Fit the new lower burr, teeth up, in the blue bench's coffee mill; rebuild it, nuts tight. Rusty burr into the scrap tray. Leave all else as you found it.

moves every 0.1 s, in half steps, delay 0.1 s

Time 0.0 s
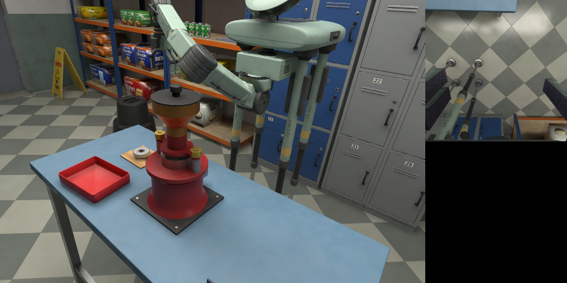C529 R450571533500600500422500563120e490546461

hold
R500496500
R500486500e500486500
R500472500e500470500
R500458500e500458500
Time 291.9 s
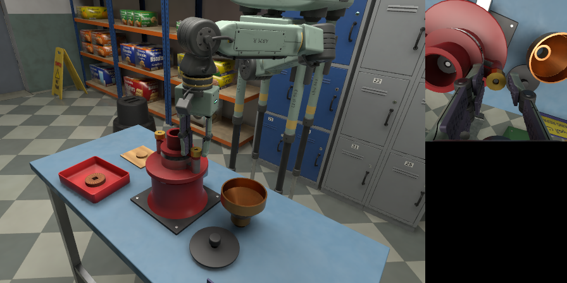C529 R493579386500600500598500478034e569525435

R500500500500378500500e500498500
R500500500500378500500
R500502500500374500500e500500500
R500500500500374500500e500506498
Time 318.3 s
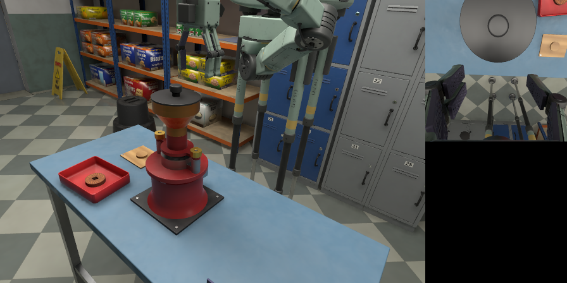C529 R492538410500600499421501562084e568515440

R557514569
R542510549e549504520
R522506524
R507502509502500498500
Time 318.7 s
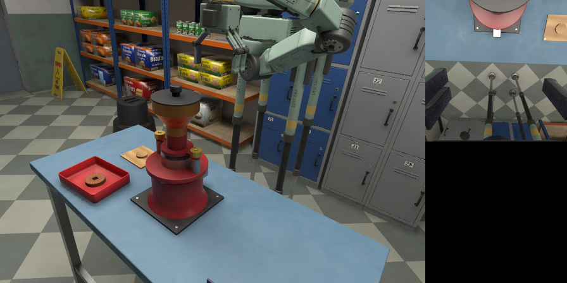C529 R505540425500600499421500562120e584517445

hold
hold
hold
hold
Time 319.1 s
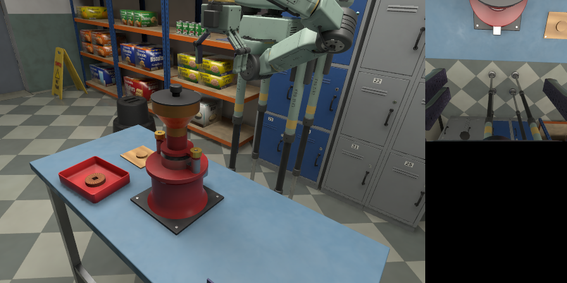C529 R505541426500600500421500562120e585517445

hold
hold
hold
hold
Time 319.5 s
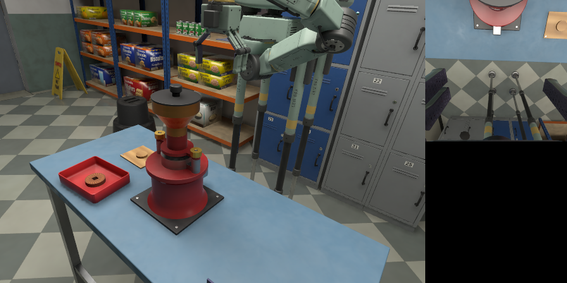C529 R505541426500600500421500562120e585517445

hold
hold
hold
hold
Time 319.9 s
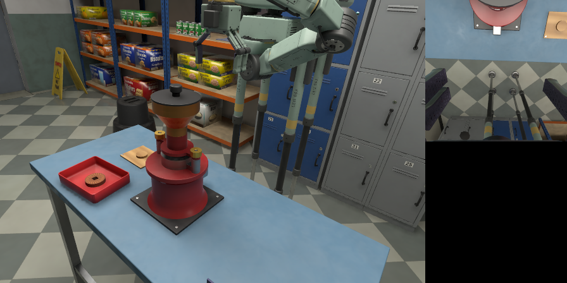C529 R505541426500600500421500562120e585517445

done
